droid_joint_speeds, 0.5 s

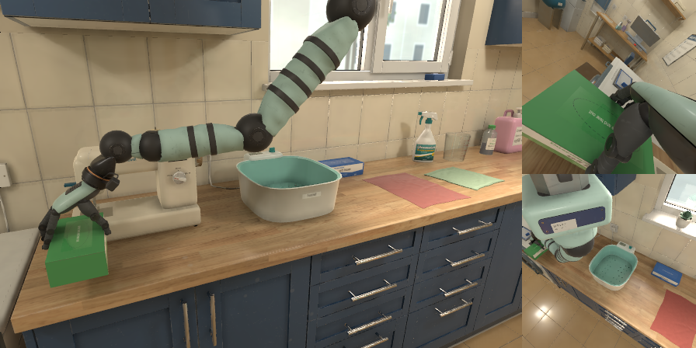R joints -23 33 61 -9 -56 -3, 603 304 112, 4 -3 -100, 82 58 1, 96, tips 15 -19 119, 26 108 123, 5 102 126, -16 102 122, -39 96 106. Torso joints 494. Base. Camera 52 899 500, 17 -93 -32, -98 -18 0

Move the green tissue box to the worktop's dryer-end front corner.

[0.00, 0.13, -0.58, 0.07, 0.44, -0.09, 0.03, 0.000, 0.000, 0.000, 0.000, 0.000, 0.000, 0.000, 0.000, 0.000, 0.000, 0.000, 0.000, 0.000, 0.000, 0.000, 0.000, 0.000, 0.000, 0.000]
